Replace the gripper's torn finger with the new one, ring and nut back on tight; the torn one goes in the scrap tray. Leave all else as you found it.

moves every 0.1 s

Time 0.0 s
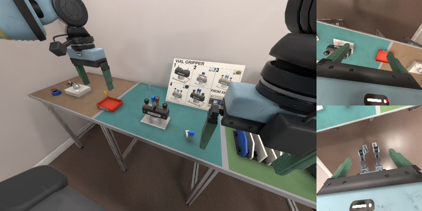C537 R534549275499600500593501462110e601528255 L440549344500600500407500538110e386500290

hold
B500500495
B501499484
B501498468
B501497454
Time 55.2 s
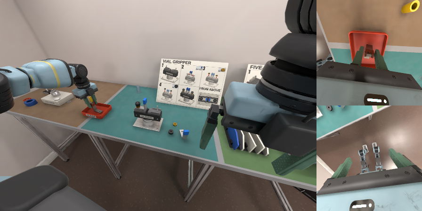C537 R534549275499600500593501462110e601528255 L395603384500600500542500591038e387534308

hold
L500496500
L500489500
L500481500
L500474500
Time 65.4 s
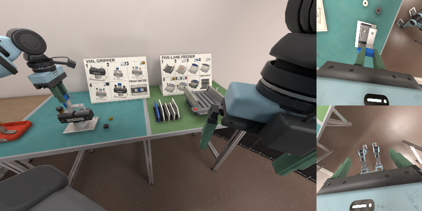C537 R534549275499600500593501462110e601527255 L397567347500600500517500402022e362529280

hold
hold
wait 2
L499500504
L497501510
L495502514500499500500
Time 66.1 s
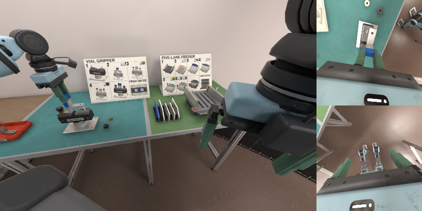C537 R534549275499600500593501462110e601527255 L396568349500600500517500401022e363528281

L495503514
L497504509
L499505502
L499505500
L500504500
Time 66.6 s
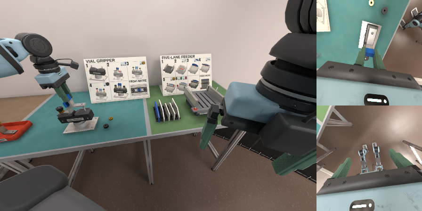C537 R534549275499600500593501462110e601528255 L395570353500600500518500402022e365526282

hold
hold
L500500500
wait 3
L500505500
L500509500
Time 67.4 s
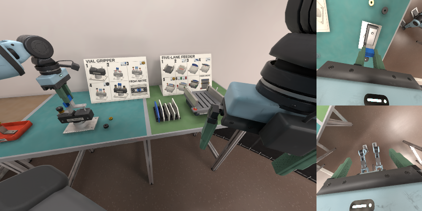C537 R534549275499600500593501462110e601527255 L395572353500600500518500402022e365526282

L500512500
L500513500
L500512500
L500509500
L500506500
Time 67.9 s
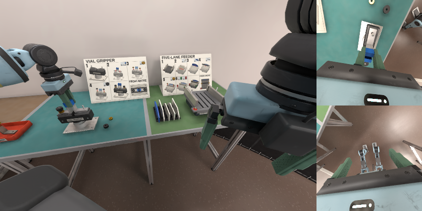C537 R534549275499600500593501462110e601527255 L395578353500600500518500402022e364529282

L500504500
hold
hold
L500501500500500500516
hold
hold
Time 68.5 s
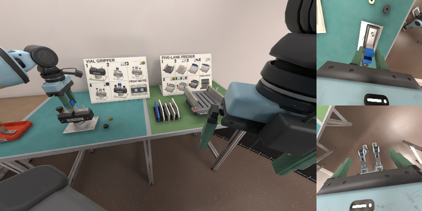C537 R534549275499600500593501462110e601527255 L395579353500600500518500402038e364530282

hold
L500496500
L500491500
L500484500
L500479500
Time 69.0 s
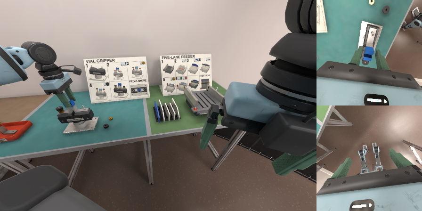C537 R534549275499600500593501462110e601527255 L395575353500600501518501402038e364528282

L507479502
L520484507
L532493511
L540504515
L542515516
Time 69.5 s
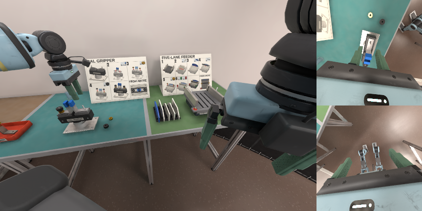C537 R534549275499600500593501462110e601527255 L407569357500600500518500402038e373517288

L539525515
L534533513
L528539510
L521543508
L514545506
